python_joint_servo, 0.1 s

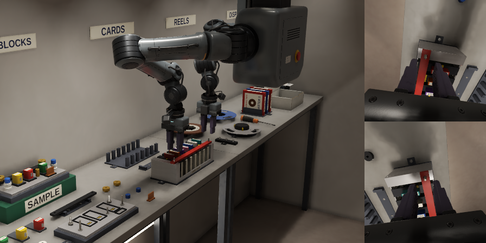R joints 88 13 -115 125 -70 -16 110, 271 -52 996, 0 0 -100, -100 0 0, 31. L joints 90 49 -122 137 -67 -23 84, 270 220 996, 0 0 -100, 100 0 0, 31. Torso joints 563. Base. Camera -680 1762 1626, 49 -82 -28, -86 -52 1
right.servo_j([1.545, 0.233, -2.008, 2.190, -1.220, -0.277, 1.912])
right.gripper.move(0.031)
left.servo_j([1.575, 0.848, -2.124, 2.394, -1.172, -0.393, 1.469])
left.gripper.move(0.031)
torso.move(0.563)
base.move(0.000, 0.000, 0.000)

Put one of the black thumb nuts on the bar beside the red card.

right.servo_j([1.545, 0.237, -2.010, 2.193, -1.220, -0.277, 1.911])
left.servo_j([1.573, 0.842, -2.122, 2.393, -1.170, -0.394, 1.473])
base.move(0.000, -0.020, 0.000)
